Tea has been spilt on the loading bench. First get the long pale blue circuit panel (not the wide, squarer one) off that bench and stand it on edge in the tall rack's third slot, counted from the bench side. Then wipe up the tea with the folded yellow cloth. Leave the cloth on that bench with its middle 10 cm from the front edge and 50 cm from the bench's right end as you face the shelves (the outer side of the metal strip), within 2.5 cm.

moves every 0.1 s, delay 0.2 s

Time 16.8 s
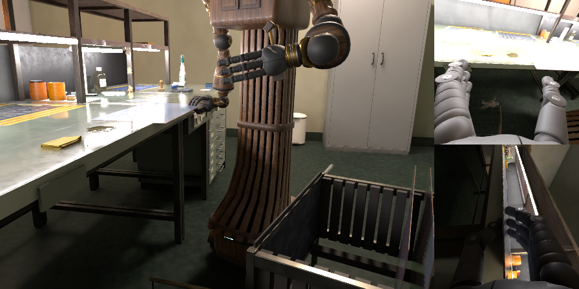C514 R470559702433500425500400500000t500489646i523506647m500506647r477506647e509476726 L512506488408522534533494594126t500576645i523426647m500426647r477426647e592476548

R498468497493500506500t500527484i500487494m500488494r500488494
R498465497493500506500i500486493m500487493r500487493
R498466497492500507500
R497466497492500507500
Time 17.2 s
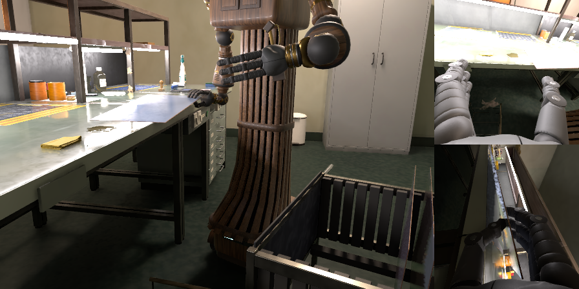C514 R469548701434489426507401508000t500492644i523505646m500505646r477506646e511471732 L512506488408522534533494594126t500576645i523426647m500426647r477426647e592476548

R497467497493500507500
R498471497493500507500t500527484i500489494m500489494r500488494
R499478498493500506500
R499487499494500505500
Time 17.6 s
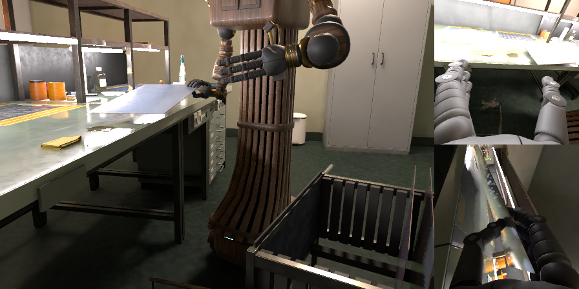C514 R468534700435478427515402516000t500491644i523503646m500504645r477505645e514462739 L511506488408522534533494594126t500576645i523426647m500426647r477426647e592476548

hold
hold
hold
R500499499496500504500
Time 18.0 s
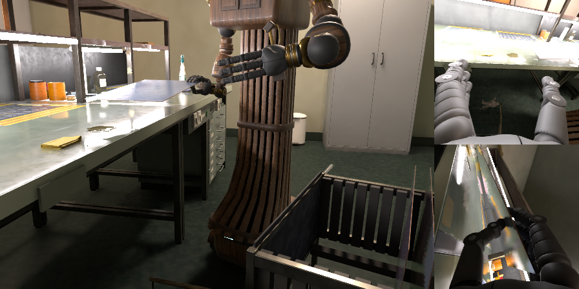C514 R468530700436474428517403519000t500491644i523503646m500505645r477505645e515459741 L512506488408522534533494594126t500576645i523426647m500426647r477426647e592476548

R500498498495500504500 Lt500496500i500504500m500504500r500504500
R498496494495500504500 Lt500488500i500512500m500512500r500512500
R495494489 L500499500t500488500i500512500m500512500r500512500
R491493482496499503500 L497499500503499498500t500490500i500511500m500511500r500511500
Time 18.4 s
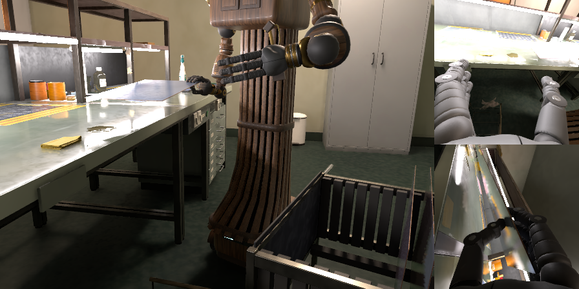C514 R468530699436473428518404520000t500491644i523503646m500505645r477505645e515460740 L512506488408522534533494594122t500571645i523431647m500431647r477431647e592476548

R488491475 L493499500506497496500t500493500i500511500m500511500r500511500
R484487466497498502500 L488498499508495494500t500494500i500511500m500511500r500511500
R482485461498498501500 L484498498511494492500t500494500i500511500m500511500r500511500
R480483458499498500500 L482497498512493492500t500493500i500511500m500511500r500511500
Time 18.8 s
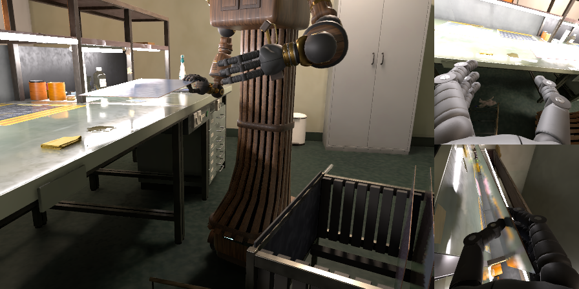C514 R464527690436473428518404521000t500491644i523503646m500504645r477505645e515459741 L509506488408524532530487595100t500561646i523444647m500444647r477444647e592477548

R479482455499497500500 L482497498512492492500t500492499i500511500m500511500r500511500
R479482454498497501500 L483497499512492492500t500491499i500511500m500511500r500511500
R480482454498497501500 L482497498512491492500t500491500i500512500m500512500r500512500
R479482454499498501500 L482496498511491493500t500490500i500512500m500512500r500512500
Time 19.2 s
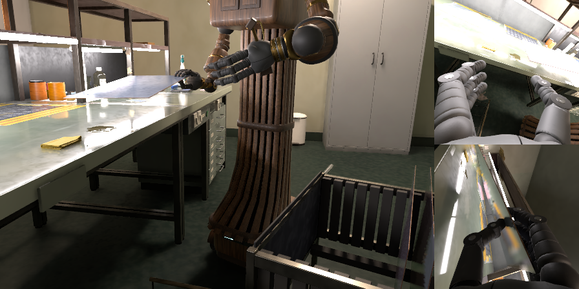C514 R455521671438477425513403519000t500491644i523503646m500504645r477505645e514456744 L502505487409530527517467593079t500554645i523457647m500457647r477457647e588478549

R479482454499498501500 L482496498511491493500t500490500i500512500m500512500r500512500
R479482454499498501500 L482496498512490494500t500490500i500506500m500506500r500506500
R479482454499498501500 L482496498512490494500t500489500i500505500m500505500r500505500
R479482453499498501500 L482496498511490494500t500488500
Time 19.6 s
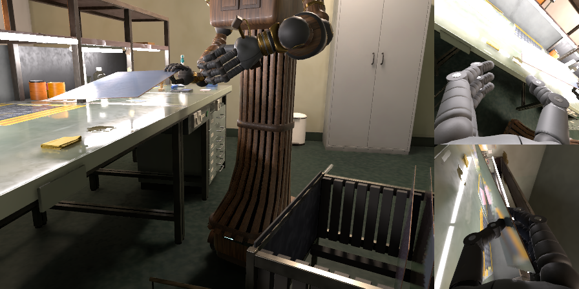C514 R446514651440481422510402516000t500491644i523503646m500504645r477505645e511458743 L493504486409536521500450587055t500543645i523471647m500471647r477471647e584479551

R480481454498498500500 L481495498511489495500t500488500
R480481454499498500500 L482495498511489496500t500494499i500504499m500504499r500504499
R480481454499498501500 L482494498511489497500t500497500i500500499m500500499r500500499
R480480454499498501500 L482494497511488497500t500497500
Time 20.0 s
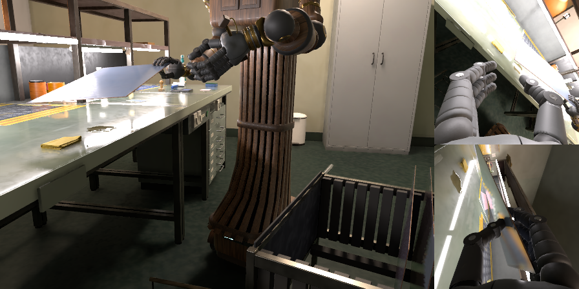C514 R437507631442486420506401513000t500491644i523503646m500504645r477505645e507465739 L485502484409540513482437575040t500531645i523474647m500474647r477474647e579480552

R480479454499498501500 L481494498511488497500i500499500m500499500r500499500
R480480454499498501500 L481493498511488498500
R480480454499498501500 L482494498511488499500
R481479453499497501500 L482493497510487499500
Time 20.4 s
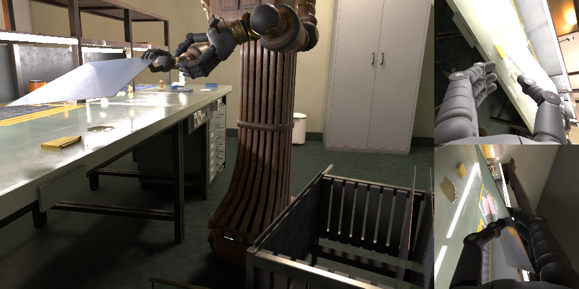C514 R428500611444491418503400509000t500491644i523503646m500504645r477505645e503475730 L477500483410543504467426559036t500528645i523474646m500474646r477474646e574481554

R481479453499497501500 L482493497510487500500
R481480454498497501500 L482492498511488501500
R481480455498496501500 L482492498511488501500
R482480452498495501500e478519454 L482492498510487502500e485501508
